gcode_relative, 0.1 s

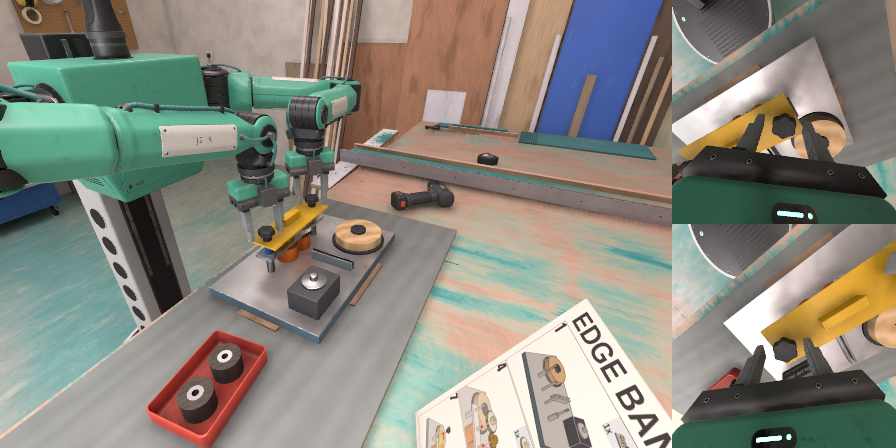R 472 -36 948, 0 1 -100, 41 91 1, 56. L 474 145 948, 0 0 -100, 64 77 0, 56. Base. Camera 891 -487 1317, -41 75 -51, 88 48 -1

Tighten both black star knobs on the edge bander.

T1 G91 G1 X0.1 Y0.0 Z3.9
T2 G91 G1 X0.4 Y0.8 Z3.4
